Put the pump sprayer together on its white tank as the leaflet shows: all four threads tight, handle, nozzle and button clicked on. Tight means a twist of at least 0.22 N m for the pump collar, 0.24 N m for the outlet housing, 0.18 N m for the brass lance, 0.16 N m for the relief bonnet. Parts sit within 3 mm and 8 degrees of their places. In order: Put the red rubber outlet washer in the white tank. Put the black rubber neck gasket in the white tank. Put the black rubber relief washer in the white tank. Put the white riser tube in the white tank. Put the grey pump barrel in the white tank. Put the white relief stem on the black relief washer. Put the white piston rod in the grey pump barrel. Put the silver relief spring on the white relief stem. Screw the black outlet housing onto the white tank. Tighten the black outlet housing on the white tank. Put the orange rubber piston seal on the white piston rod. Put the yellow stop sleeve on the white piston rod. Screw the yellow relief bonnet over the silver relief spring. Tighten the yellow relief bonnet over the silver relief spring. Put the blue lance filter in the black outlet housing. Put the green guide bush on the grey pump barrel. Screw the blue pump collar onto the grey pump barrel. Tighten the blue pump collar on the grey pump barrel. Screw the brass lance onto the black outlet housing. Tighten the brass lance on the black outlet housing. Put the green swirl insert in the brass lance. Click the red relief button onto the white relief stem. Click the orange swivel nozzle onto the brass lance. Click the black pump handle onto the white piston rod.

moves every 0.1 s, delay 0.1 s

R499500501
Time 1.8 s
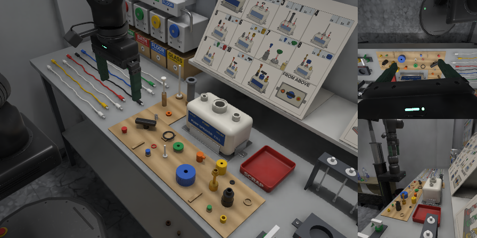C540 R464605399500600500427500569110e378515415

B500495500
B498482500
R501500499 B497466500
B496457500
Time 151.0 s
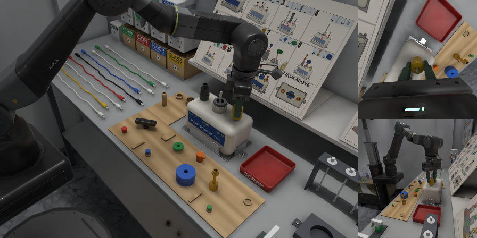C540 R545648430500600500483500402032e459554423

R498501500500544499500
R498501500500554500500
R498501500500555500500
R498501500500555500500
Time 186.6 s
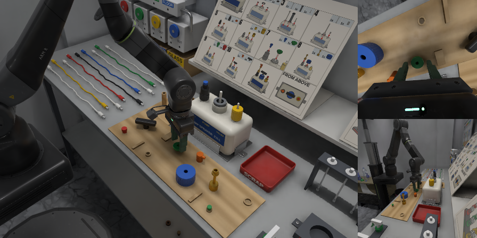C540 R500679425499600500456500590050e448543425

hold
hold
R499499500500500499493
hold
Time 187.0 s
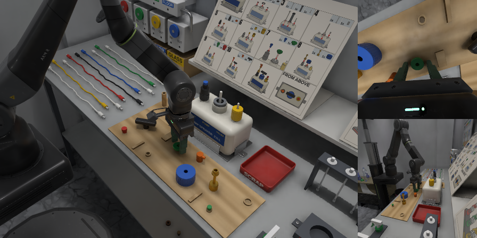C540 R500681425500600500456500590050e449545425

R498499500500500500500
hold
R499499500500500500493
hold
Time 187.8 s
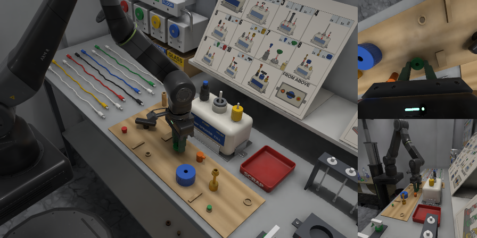C540 R500681425500600500456500590034e449544425

R499485501500496500493
R500469501500491500504
R504456503500487499500
R508451505500484500500
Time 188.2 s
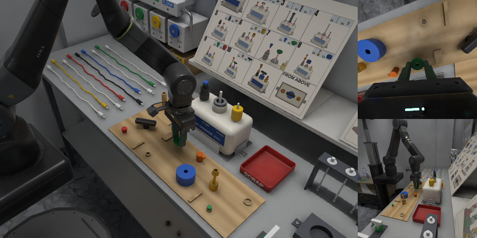C540 R500672425500600500448500586034e446541424

R513450508500483500500
R517452510500483500500
R522456512500483500500
R526459515500483500500
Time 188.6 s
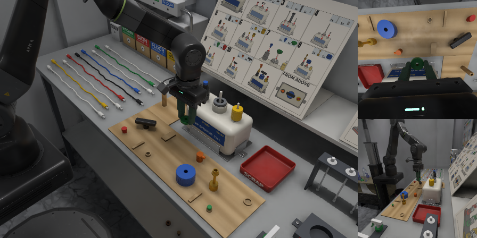C540 R508650430500600500426500568034e436533421

R530462518500483500500
R533465519500483500500
R536468520500483500500
R537471520500484500500
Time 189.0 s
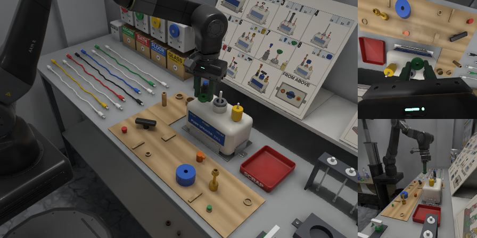C540 R521636437500600500413500550034e438535423

R531477517500487500500
R522483513500491499500
R511490507501495499500
hold
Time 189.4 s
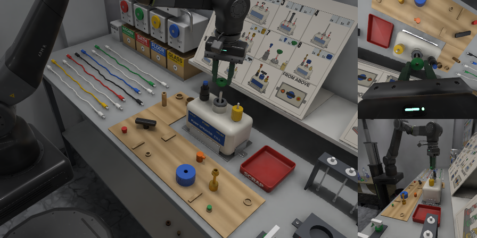C540 R533627443500600500406500534034e446542427

hold
hold
hold
hold
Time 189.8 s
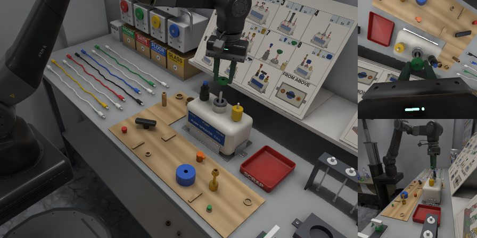C540 R533627443500600500406500534034e446542427

hold
R498509501
R498518501499500500500
R499519501
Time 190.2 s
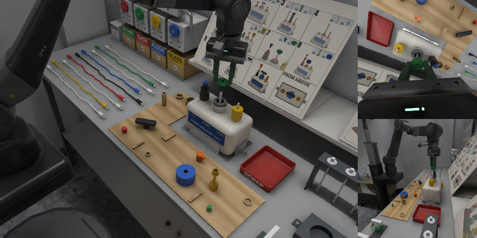C540 R533630443500600500406500534034e446542427

R499513500
R498511500
R498512500
R499517500
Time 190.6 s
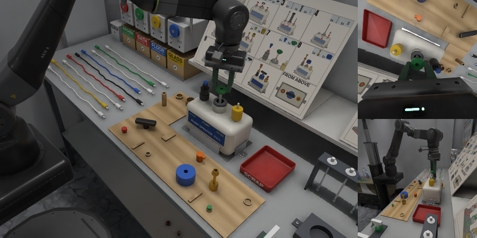C540 R533637444500600499406500534034e448544428

R499520500
R499516500
R499509500
R498506500
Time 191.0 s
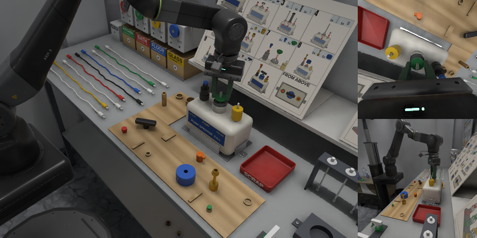C540 R533644444500600499406500534034e450547429

R498506500
hold
R499500500
hold
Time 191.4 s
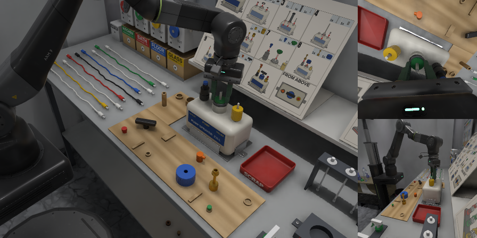C540 R533646444500600499406500534034e451547429

hold
R499500500500500500514
R499500500500500500510
hold
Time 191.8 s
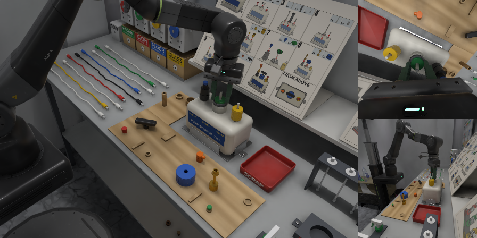C540 R533646444500600499406500534034e451547429

hold
hold
hold
hold
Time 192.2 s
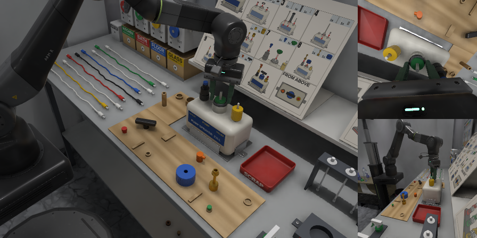C540 R533646444500600499406500534044e451547429

hold
hold
hold
R496486495500496500504
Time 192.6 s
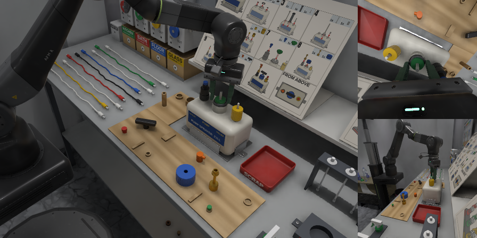C540 R533646444500600499406500534044e451547429

R492476488500492500509
R484485474500489499500
R477505462500487500513
R475517457500488500500
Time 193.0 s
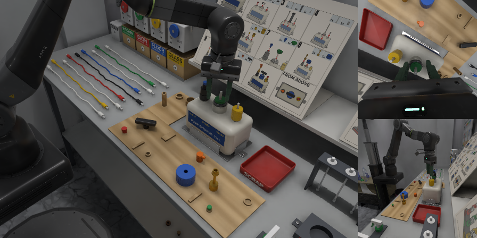C540 R527642434500600500402500519057e445541423

R475522457500489500504
R475524457500489500500
R475524457500489500504
R475524457500489500500
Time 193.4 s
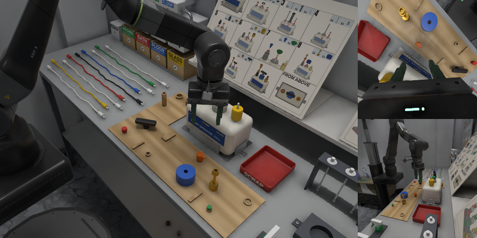C540 R519651417500600500400500505065e444538417

R475524457500489500504
R476526458500489500500
R477528462499490500503
R483528473499491500500
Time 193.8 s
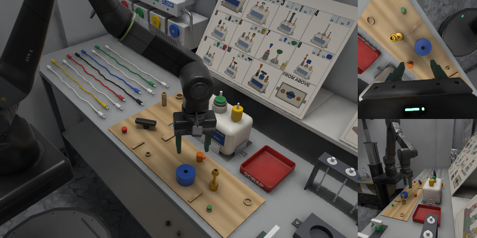C540 R509662399500600501401500488072e444537409

R490525485500493500500
R496515494500496500500
R498505498
hold
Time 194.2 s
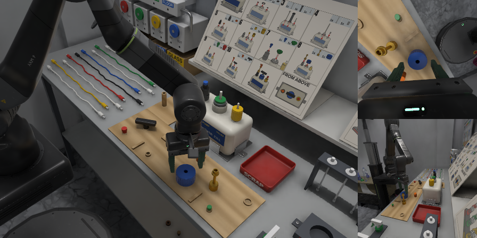C540 R505671394500600500402500480072e448540406

hold
hold
hold
hold
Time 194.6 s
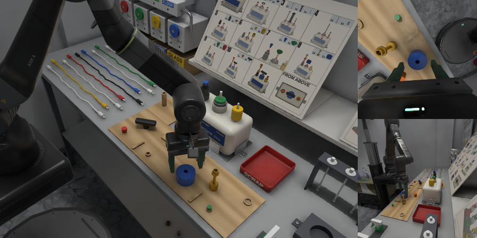C540 R505671394500600500402500480072e448540406

R499511500
R498522500
R498522501
R499514501
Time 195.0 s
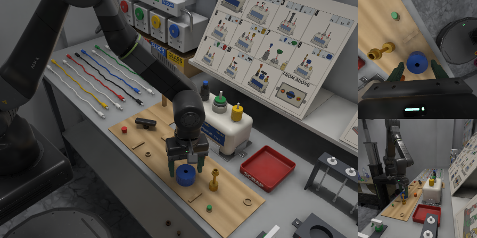C540 R505678394500600500402500480072e453544406

R499506500
hold
hold
R499499500500500500493
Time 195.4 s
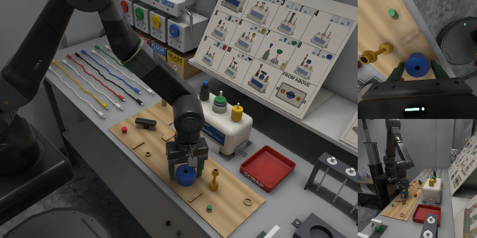C540 R505680394500600500402500480072e454545406

hold
hold
hold
hold
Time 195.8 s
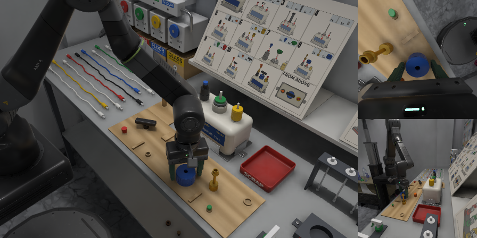C540 R505680394500600500402500480065e454545406

R499499500500500499493
hold
R498499500500500500493
hold
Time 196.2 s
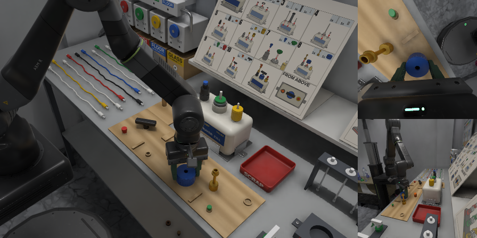C540 R505680394500600500402500480057e453545406

hold
hold
R499499500500500500493
R499499500500500500504
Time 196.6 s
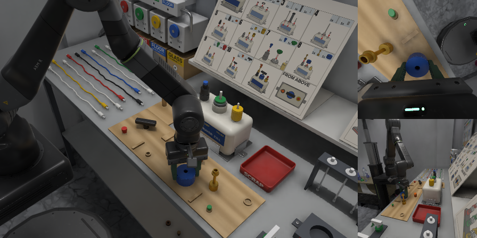C540 R505680394500600500402500480057e453545406

hold
hold
hold
hold
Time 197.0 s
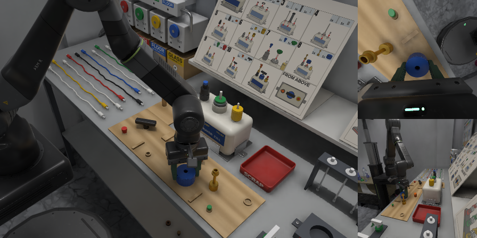C540 R505680394500600500402500480057e453545406

hold
R499484501500494500500
R500468503500487500500
R501454508500481499500
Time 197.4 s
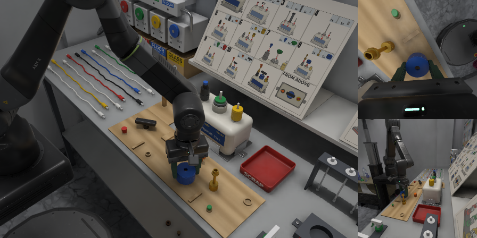C540 R505675394500600500403500474057e452544406

R501450514500477500500
R503450522500475500500
R505454528500476500500
R510458533500476500500
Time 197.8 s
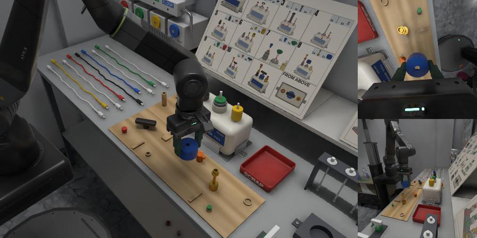C540 R507653403501600500420500440057e438532409

R515463537500476500500
R521469539500476500500
R525473540500476500500
R527476541501476500500
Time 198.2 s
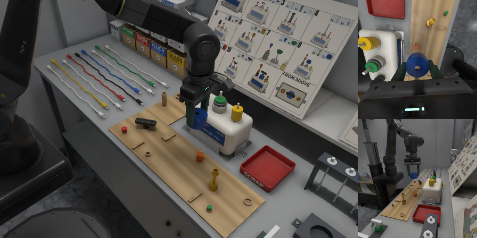C540 R514640417500600499443500418057e435531414

R528477541501476500500
R528477541500477500500
R527478539500478500500
R522481533501481500500
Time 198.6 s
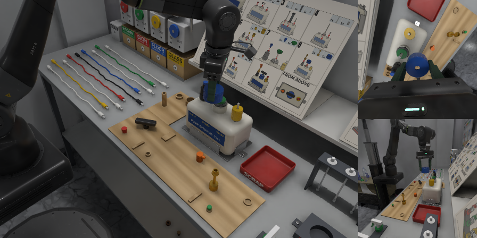C540 R528630436500600499478499402057e442538423

R516486525501485500500
R508491513500492499500
R502497504
hold
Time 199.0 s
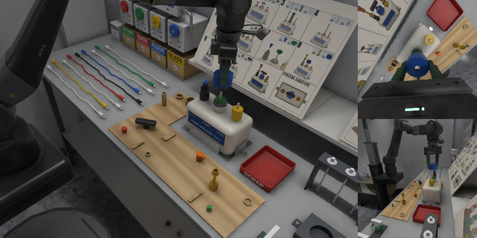C540 R533626443500600500492500400057e445541427

R499499500
hold
hold
hold
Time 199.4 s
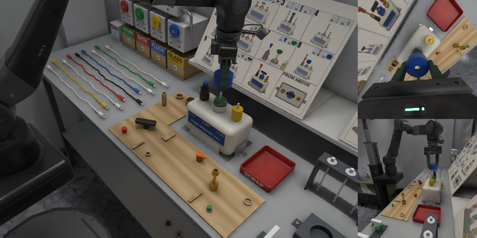C540 R533626443500600500492500400057e445541427

R498509500
R499519500
R499523500
R499521500501500500500
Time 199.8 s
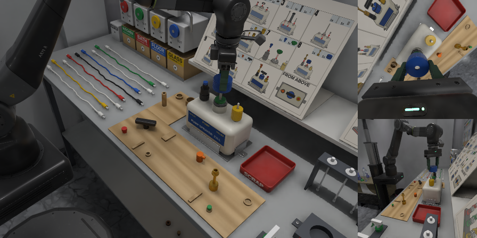C540 R533631443500600500492500400057e446542427

R498521500
R498520500500500500500
R499518500
R499517500
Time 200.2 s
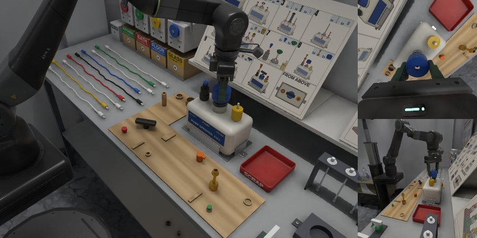C540 R533640443500600500492500400057e449545428

R498512500
R498507500
R499504500
R499504500
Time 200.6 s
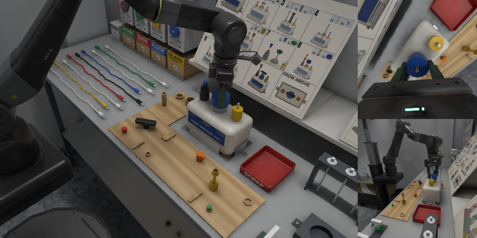C540 R533646443500600500492500400057e450547429

R499502500
hold
hold
R499501500500522500500
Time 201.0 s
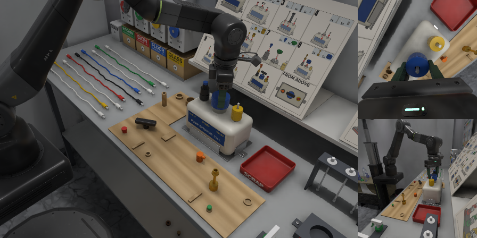C540 R533646443500600500492500400057e451547429

R499501500500544500500
R499501500500554500500
R499501500500555500500
R499501500500555500500
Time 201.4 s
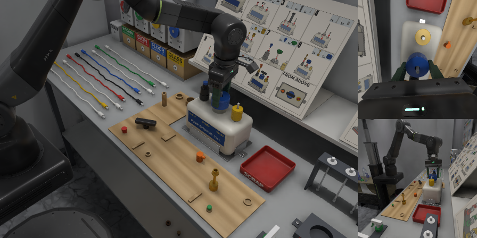C540 R533646443500600500429500430057e451547429

R499501500500555500500
R499501500500555500500
R499501500500555500500
R499501500500555500500
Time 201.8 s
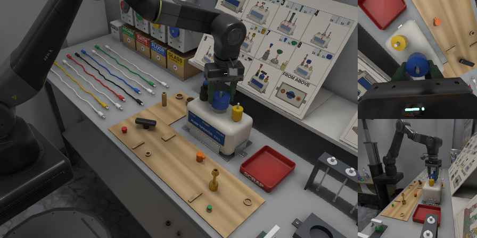C540 R533646443500600500400500492057e451547429

R499501500500555500500
R499501500500555500500
R499501500500555500500
R499501500500555500500
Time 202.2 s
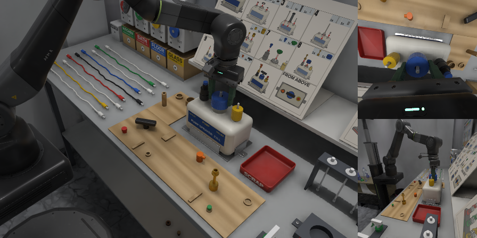C540 R533647443500600500425500566057e451547429

R499501500500555500500
R499501500500555500500
R499501500500556500500
R499501500500556500500
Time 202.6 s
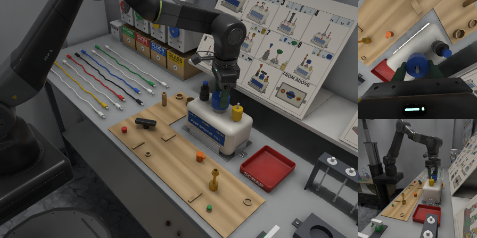C540 R533647443500600500505500600057e451547429

R499501500500555500500
R499501500500555500500
R499501500500555500500
R499501500500555500500
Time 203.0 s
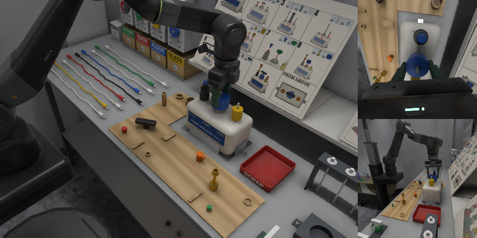C540 R533647443500600500568500573057e451547429

R499501500500555500500
R499501500500555500500
R499501500500555500500
R499501500500555500500
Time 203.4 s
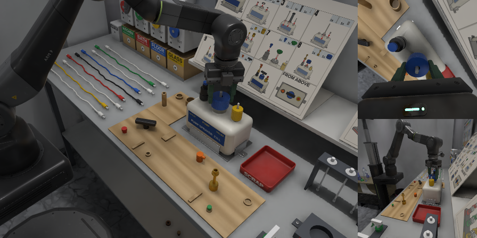C540 R533647443500600500600500502057e451547429

R499501500500555500500
R499501500500555500500
R499501500500552500514
R499501500500533500509
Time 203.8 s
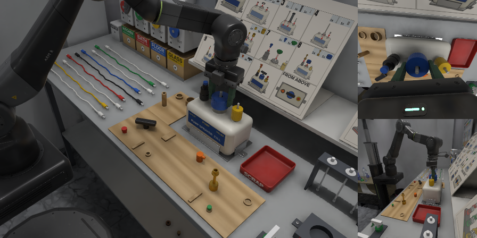C540 R533647443500600500572500430057e451547429

R499501500500513500500
hold
hold
hold
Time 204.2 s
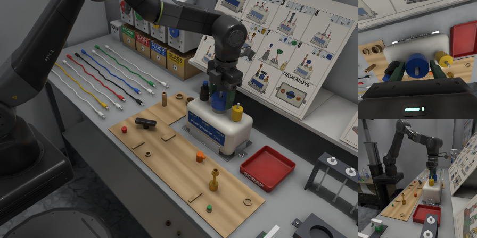C540 R533648443500600500556500417066e451548429

R499499500500496500500
R499499500500477500500
R499499500500457500500
R498499500500447500500
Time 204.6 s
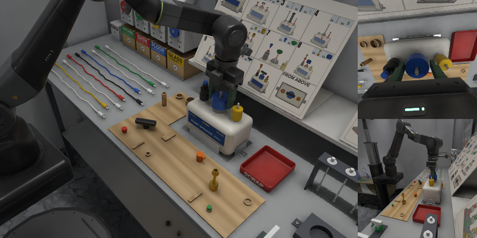C540 R533647443499600500579501439066e451548429

R498499500500445500500
R499499500500445500500
R499499500501445500500
R498499500501445500500
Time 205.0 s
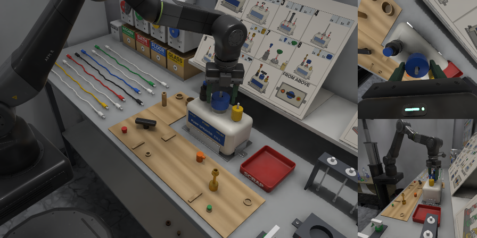C540 R533648443499600500599501516066e451548429

R498499500500444500500
R499499500500444499500
R499499500500445500500
R499499499500445500500
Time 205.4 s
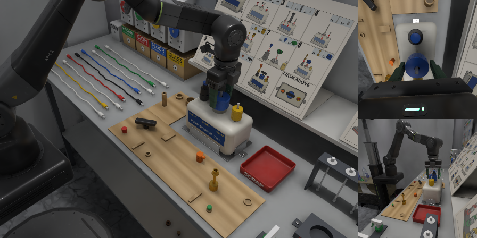C540 R533647443500600500556500583066e451548429

R499499500500445500500
R499499500500445500500
R498499500500445500500
R498499500500445500500
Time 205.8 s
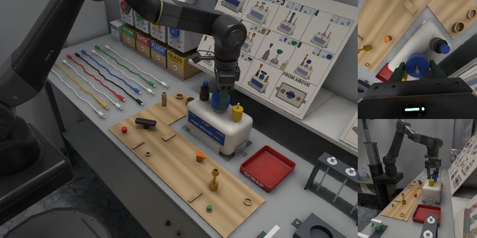C540 R533647443500600500478500598066e451548429

R499499500500445500500
R499499500500444500500
R499499500500444500500
R498499500500445500500
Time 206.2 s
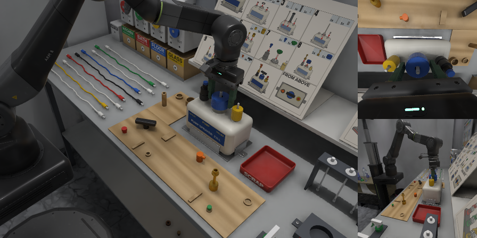C540 R533647443500600500414500551066e451548429

R498499500500445500500
R499499500500445500500
R499499500501448500500
R499499500501467500500
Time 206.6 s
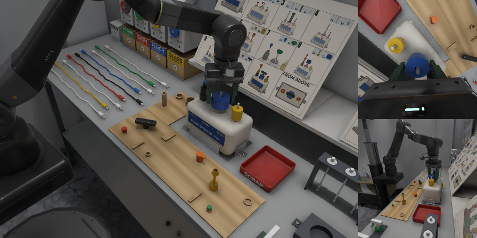C540 R533647443500600500401500483066e451548429

hold
hold
R498499500500500499493
hold
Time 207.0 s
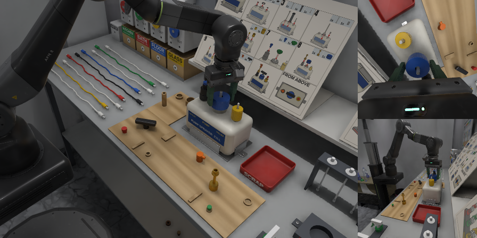C540 R533647443500600500407500464066e451548429

hold
R499499500500500500493
hold
hold
